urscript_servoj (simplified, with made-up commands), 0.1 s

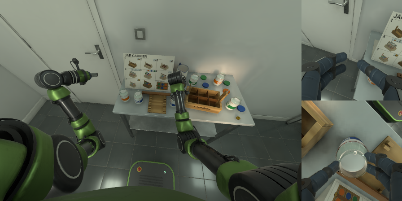R joints -15 25 94 -34 -95 -130, 624 -135 117, 0 0 -100, -71 71 1, 41, tips 0 -28 144, 12 30 147, -12 30 146. L joints 37 20 130 58 -106 89, 562 418 330, 74 20 -64, 26 -97 0, 18, tips 0 18 145, 12 -17 147, -12 -17 147. Torso joints 634. Base. Head 6 55. Camera 106 9 788, 56 6 -82, 10 -99 0
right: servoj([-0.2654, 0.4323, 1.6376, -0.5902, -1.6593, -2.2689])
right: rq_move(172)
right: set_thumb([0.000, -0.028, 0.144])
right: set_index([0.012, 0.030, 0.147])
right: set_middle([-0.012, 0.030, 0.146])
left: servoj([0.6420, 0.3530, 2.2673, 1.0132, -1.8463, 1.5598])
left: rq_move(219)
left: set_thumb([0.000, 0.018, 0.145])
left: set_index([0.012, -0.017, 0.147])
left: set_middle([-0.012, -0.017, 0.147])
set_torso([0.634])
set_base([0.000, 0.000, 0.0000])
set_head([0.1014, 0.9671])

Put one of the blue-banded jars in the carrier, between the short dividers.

right: servoj([-0.2641, 0.4435, 1.6700, -0.5937, -1.6880, -2.2909])
right: rq_move(202)
right: set_thumb([0.000, 0.005, 0.130])
right: set_index([0.012, 0.001, 0.137])
right: set_middle([-0.012, 0.001, 0.136])
set_base([0.000, 0.000, 0.0005])
